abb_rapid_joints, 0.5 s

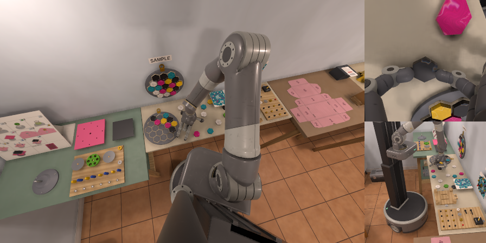R joints -21 46 18 124 -44 21 -106, 379 256 12, -5 0 -100, -99 13 5, 36, tips 0 -31 158, 30 115 165, 0 28 160, -30 119 162. Torso joints 829. Base. Head 19 64. Camera -2 177 877, 41 14 -90, 32 -95 0
MoveAbsJ [-20.7,46.2,18.0,123.5,-44.0,20.7,-106.4], vmax, fine, tool0;
g_MoveTo 35.8;
Set_thumb [0.0,-31.4,157.8];
Set_index [30.3,114.7,165.4];
Set_middle [0.0,27.7,159.9];
Set_ring [-30.3,118.8,162.0];
Set_torso [829.4];
Set_base [0.0,0.0,0.0];
Set_head [18.7,64.3];

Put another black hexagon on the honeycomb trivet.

MoveAbsJ [-18.8,44.2,20.7,124.0,-43.4,23.0,-108.5], vmax, fine, tool0;
g_MoveTo 20.8;
Set_thumb [0.0,-29.4,156.8];
Set_index [30.3,116.7,163.4];
Set_middle [0.0,24.1,159.2];
Set_ring [-30.3,114.0,164.9];
Set_base [0.1,0.0,0.0];
Set_head [18.6,64.2];
